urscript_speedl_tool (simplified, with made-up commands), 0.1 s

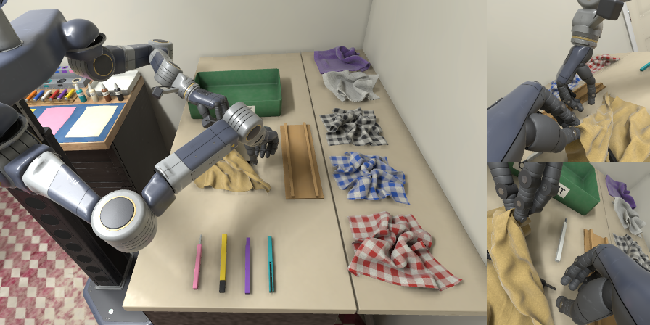R -3 594 633, 0 100 0, 34 0 94, 15, tips 15 32 124, 21 62 125, 4 63 125, -13 63 121, -28 65 109. L -102 549 707, 32 86 -40, -84 46 30, 0, tips 17 -40 125, 23 -53 127, 8 -50 126, -12 -47 122, -27 -49 109. Base. Camera 641, -5 70 72, 100 7 0

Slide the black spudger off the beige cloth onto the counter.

right: speedl(in_tool([0.015, 0.028, 0.051, 0.00, -0.01, -0.13]), a=5)
right: rq_move(213)
right: set_thumb([0.000, 0.000, 0.000])
right: set_index([0.000, 0.000, 0.000])
right: set_middle([0.000, 0.000, 0.000])
right: set_ring([0.000, 0.000, 0.000])
right: set_little([0.000, 0.000, 0.000])
left: speedl(in_tool([0.000, 0.000, 0.000, 0.00, 0.00, 0.00]), a=5)
left: rq_move(254)
left: set_thumb([0.000, 0.000, 0.000])
left: set_index([0.000, 0.000, 0.000])
left: set_middle([0.000, 0.000, 0.000])
left: set_ring([0.000, 0.000, 0.000])
left: set_little([0.000, 0.000, 0.000])
set_base([0.000, 0.000, 0.00])
